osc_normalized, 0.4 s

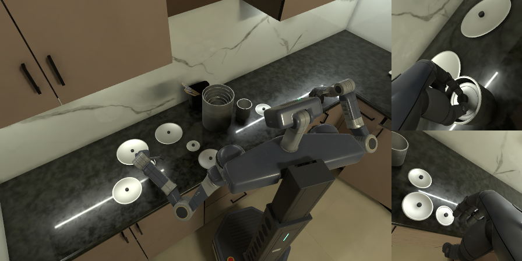R 399 -411 280, 0 0 -100, 100 0 0, 48, tips 15 15 124, 21 79 125, 4 79 125, -13 80 122, -27 81 109. L 390 566 77, 3 3 -100, -100 4 -3, 6, tips 18 -32 124, 18 -60 126, 7 -45 63, -10 -43 56, -22 -42 51. Base. Camera -465 487 1321, 63 -15 -77, -26 -97 -2

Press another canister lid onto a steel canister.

[0.000, 0.000, 0.000, 0.000, 0.000, 0.000, -0.01, 0.000, 0.000, 0.000, 0.000, 0.000, 0.000, 0.000, 0.000, 0.000, 0.000, 0.000, 0.000, 0.000, 0.000, 0.000, -0.003, -0.001, -0.011, 0.000, 0.000, 0.000, 1.00, 0.000, 0.000, 0.000, 0.000, 0.000, 0.000, 0.000, 0.000, 0.000, 0.000, 0.000, 0.000, 0.000, 0.000, 0.000, 0.000, 0.000, 0.000]
